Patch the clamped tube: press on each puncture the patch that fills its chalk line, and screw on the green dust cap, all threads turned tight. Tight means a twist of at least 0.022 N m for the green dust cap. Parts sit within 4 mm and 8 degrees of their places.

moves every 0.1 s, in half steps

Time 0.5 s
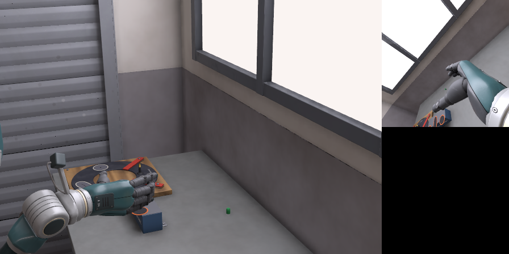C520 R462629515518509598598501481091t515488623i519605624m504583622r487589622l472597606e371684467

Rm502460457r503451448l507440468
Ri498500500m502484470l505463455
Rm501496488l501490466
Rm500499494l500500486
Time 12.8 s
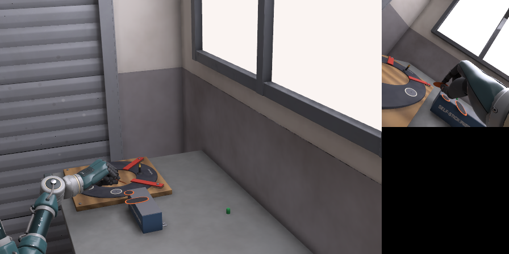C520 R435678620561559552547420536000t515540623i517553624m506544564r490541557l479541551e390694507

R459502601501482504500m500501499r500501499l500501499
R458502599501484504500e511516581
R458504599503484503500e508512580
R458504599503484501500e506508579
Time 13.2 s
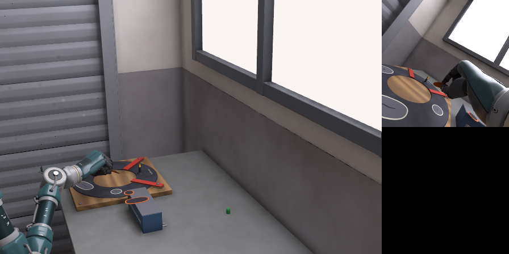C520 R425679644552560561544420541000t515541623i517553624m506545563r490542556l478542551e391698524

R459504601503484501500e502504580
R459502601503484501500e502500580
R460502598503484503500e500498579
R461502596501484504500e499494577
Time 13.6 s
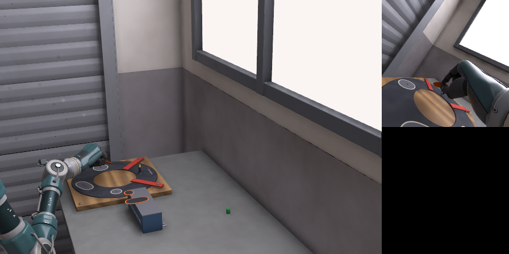C520 R417679665544559567540420544000t515541623i517553624m506545563r490542556l478542550e391699541

R463504590501486502500e497492573
R466506581503488501500e496490563
R473510570503488501500e498490552
R480512556501492502500e507486542
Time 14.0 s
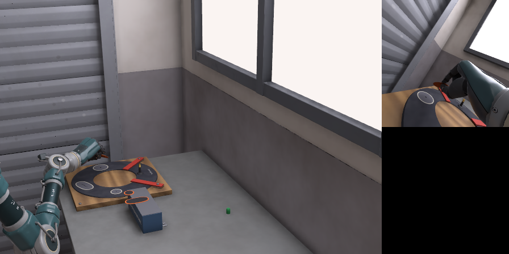C520 R411681680539559571537420547000t515541623i517553624m506545563r490542556l478542550e390697555

R486516544e514484533
R493518528e517486522
R497518516e513490512
R498510507
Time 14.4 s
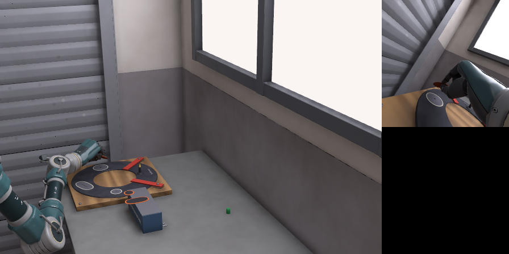C520 R409685687537559571537420547000t515541623i517553624m506545563r490542556l478542550e393694560

hold
hold
hold
Rt502505498r500501500
hold
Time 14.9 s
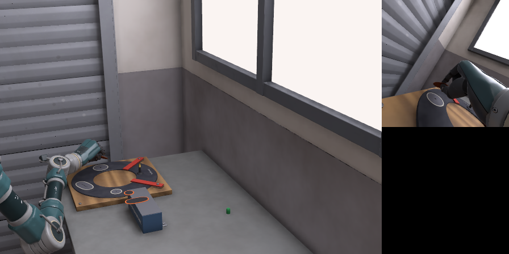C520 R409685687537559571537420547000t515540623i517552624m506545563r490543556l478542550e393694560

R501498497
hold
hold
hold
R495508498e503500497
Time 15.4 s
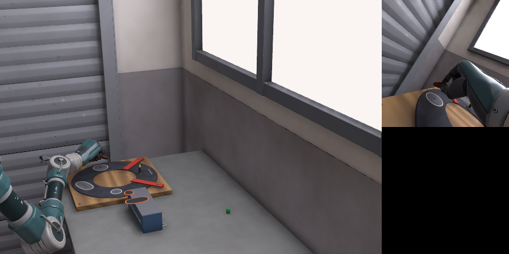C520 R410685687537559571537420547000t516540623i517552624m506545563r490543556l478542550e393694560

R494516496501502502500e504500494
R496520495e506498493
R494518496e509498495
R497516497e505500496
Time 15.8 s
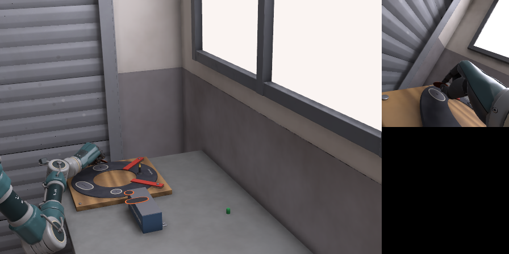C520 R409688686537559571538420547000t516540623i517552624m506545563r490543556l478542550e394694559

R497514497e499502496
R497512497e496502495
R497510497e496502495
R497506497e499502496
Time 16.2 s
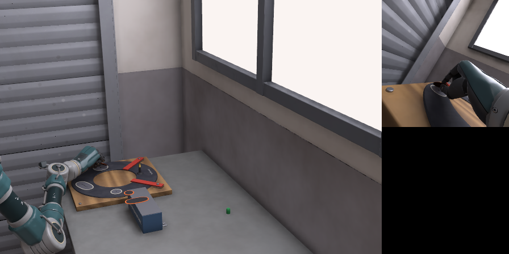C520 R408691686537559571538420547000t516540623i517552624m506545563r490543556l478542550e394694558

Re500502500
hold
hold
hold
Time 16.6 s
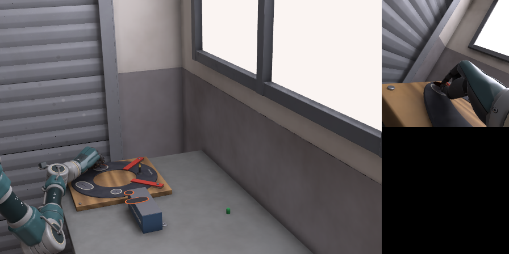C520 R408691685537559571538420547000t516540623i517552624m506545563r490543556l478542550e394695558

hold
hold
R496500501
hold
hold
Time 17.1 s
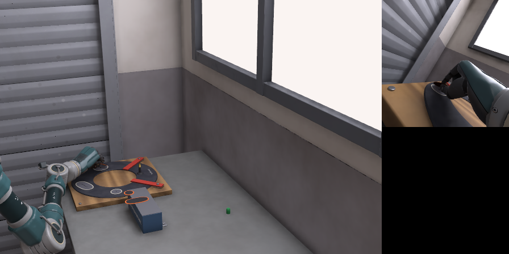C520 R408691686537559571538420547000t516540623i517552624m506545563r490543556l478542550e394695558

hold
Rt501503499i501495498
Rt500501500i500499500
Rt500499500i500501500
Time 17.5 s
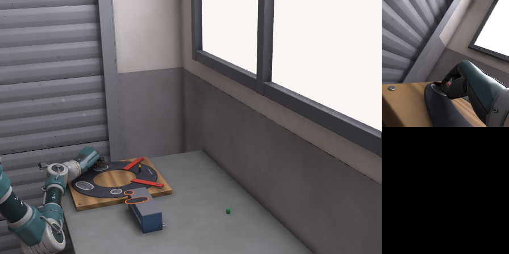C520 R408691686537559571538420547000t515539623i517553625m506545563r490543556l478542550e394695558

Rt500498500i500502500
Rt500498500
hold
Rt500499500i499503500m500500502r500499501l500499501
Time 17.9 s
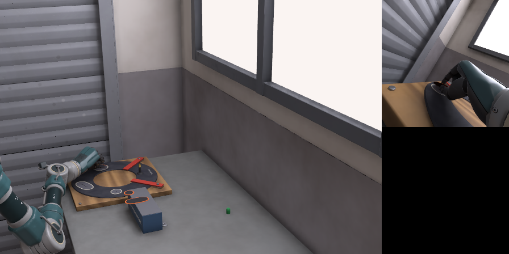C520 R408691686537559571538420547000t515537623i517555625m506545563r490543556l478542550e394695558

Rt500498501i499504501r500497503l501497503
Rt500497501i499505501m500499507r500498506l500499504
Rt500497501m500497506l500499503
Rm500499506r500500503l500499505
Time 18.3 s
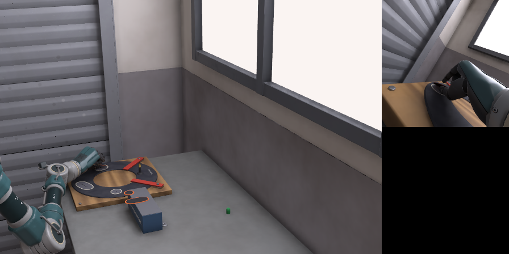C520 R408691686537559571538420547002t515534624i516560626m507543570r490540562l478540555e394695558

Rm500500505r500500502l501499504
Rr500500502l501500504
Rt500499500r500500502
R495498491r500500502
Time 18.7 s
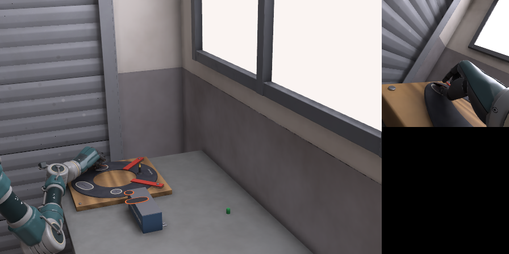C520 R408691686537559571538420547003t515534624i516560626m507543574r490540564l479539559e394695558

R488498479r500500502
R483498470
R483498472
R489498481
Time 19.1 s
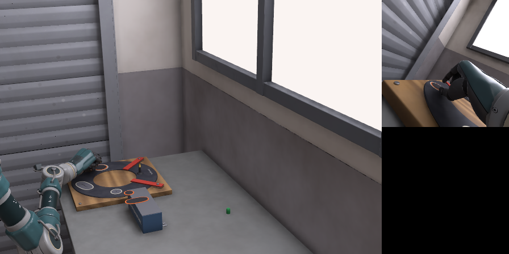C520 R405691680537559571538420547004t515533624i516560626m507543574r490540566l479539559e393696553

hold
hold
hold
R502494506496504500500
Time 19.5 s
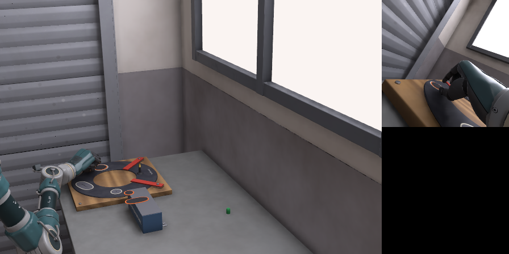C520 R405691680537560571538420547004t515533624i516560626m507543574r490540566l479539559e393697553

R505490513491506499500
R506488521487510500500e508484540
R509490524484512502500e517476547
R509492524484512502500e520474548
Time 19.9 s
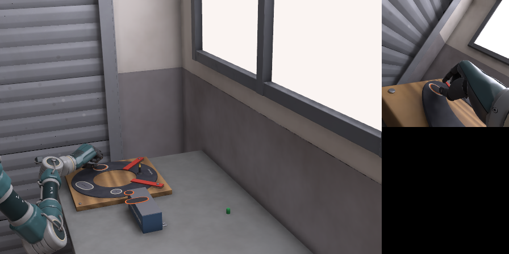C520 R408689684542566562542425551004t515533624i516560626m507543574r490540566l479539559e394694560

R508496522485510499500e518476542
R507498519487508500500e515478535
R506500517492504501500e517478528
R504506511496502500500e515484518
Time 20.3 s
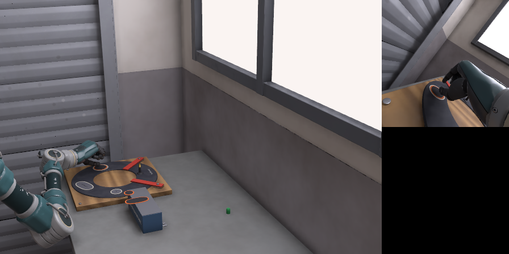C520 R409689687544571555545429555004t515533624i516560626m507543574r490540566l479539559e398689567

R505512507e514488510
R498512501e514490503
R497510497e515490499
R496510495e515492499
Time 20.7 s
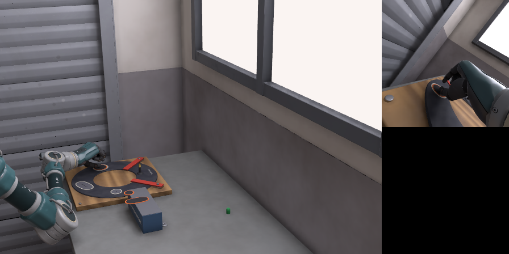C520 R409692688545571555545429555002t515535624i516560626m507543574r490540566l479539559e401687568

R497512497e515492501
R499510498t500497501e513490501
R500512500t500495502e511490502
Rt500493502e507494502
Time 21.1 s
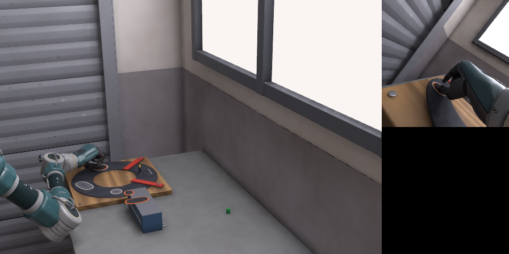C520 R409693687545571555545429555000t515539623i516560626m507543574r490540566l479539559e404685568

Rt500492503
Rt499490503
Rt499489503
R502506499t499485503i499502500
R503492490t499481503i499505500e517492494
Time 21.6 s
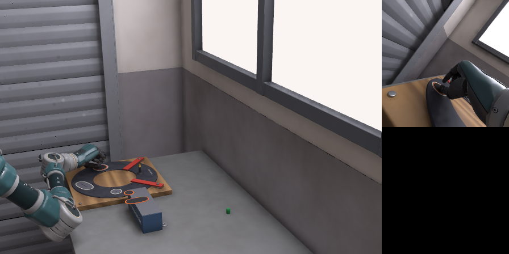C520 R409692687545571555545429555000t516538623i515561626m507543574r490540566l479539559e404684568

R504474475500502500500t499480503e527488486
R505454451501506497500t498481502i500503500
R506440431502510495500t498487500
R514444416502512495500t500502499
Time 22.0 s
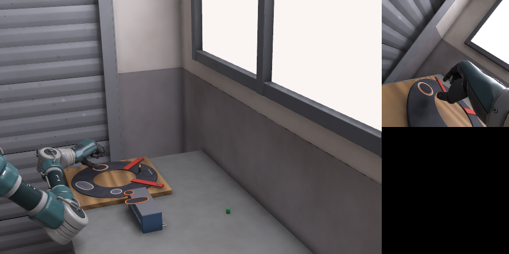C520 R411683676548569554546428552021t514517626i515565626m507543574r490540566l479539559e409683563

R521460407502514495500t501509499e523506436
R527480400504514494500t501510499e523506425
R530492397504514494500t500507499e518508416
R531498395504516494500e511508410
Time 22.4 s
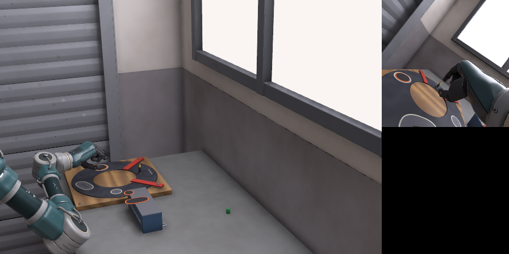C520 R417679658554567551548425546012t515527625i515565626m507543574r490540566l479539559e413685548

R531498395504516494500e506502408
R532500396504516492500e506498406
R533500398504514492500e503494405
R531500401504514494500e500490408
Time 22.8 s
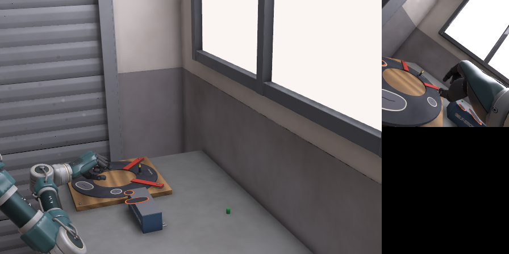C520 R425679633563562546550422538010t515529624i515565626m507543574r490540566l479539559e415685529

R529498406504514494500e499484411
R524500416504514494500e496482420
R520500427502512495500e496480431
R516500441501508497500
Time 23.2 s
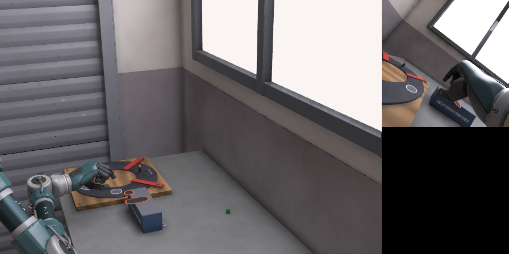C520 R430679616569559542550419531010t515529624i515565626m507543574r490540566l479539559e414681512

R514498452501506497500
R510498464
R504500475
R500500487
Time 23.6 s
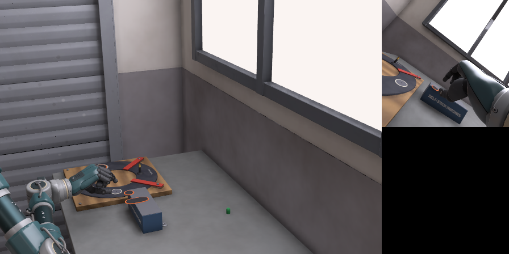C520 R433678610570558541550419530010t515529624i515565626m507543574r490540566l479539559e413678503

R499500496
hold
hold
R506516504
R516532509
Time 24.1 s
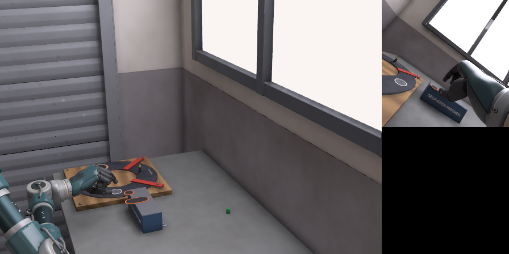C520 R433679609570558541550419530010t515529624i515565626m507543574r490540566l479539559e413678502

R524536512
R527530516e509496507
R526520518
R525510516
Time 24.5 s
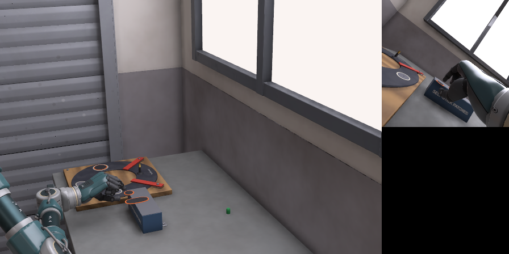C520 R439686612570558541550419530010t515529624i515565626m507543574r490540566l479539559e414678504

R519502512
R514500510
R507500506
hold
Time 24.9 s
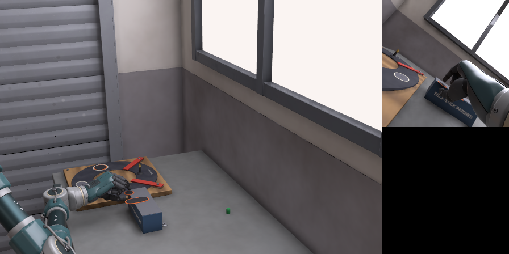C520 R442687614570558541550419530010t515529624i515565626m507543574r490540566l479539559e415677505

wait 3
Rt500504500i500495500
hold
Ri500494500
Rt500504500i501494500
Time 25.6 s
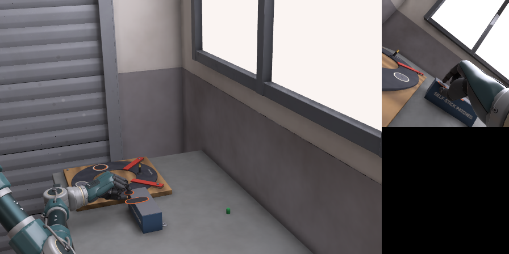C520 R442687614570558541550419530005t515532624i515560626m507543574r490540566l479539559e415677505

Rt500504500i501494500
Rt500504500i501494500
Rt500501500
Rt500504499i501494498m500500499
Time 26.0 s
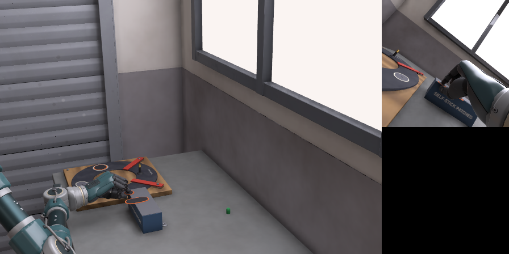C520 R442687614570558541550419530000t515535624i516554626m507543574r490540566l479539559e415677505

Rt501509497i502491496m500500497r500500497l500500497
Rt501512496i502489495
R494492500m500500497r500500497
R489476500i501488496m500500497r500500497l501501498
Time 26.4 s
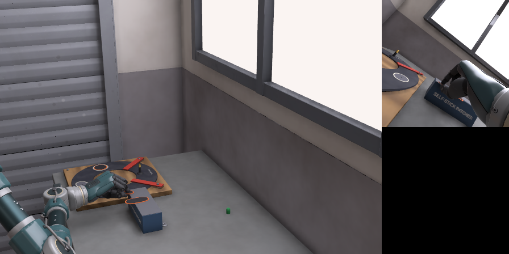C520 R442686614570558541550419530000t515539623i517553625m507544571r490540563l479539557e415677505

R480466510500494504500m500500497l501501498
R468464529500484506500m500500497r500500497l501501498
R462474548502476510500m500500497r500500497l500500498e520490520
R462490563500474511500e521494528
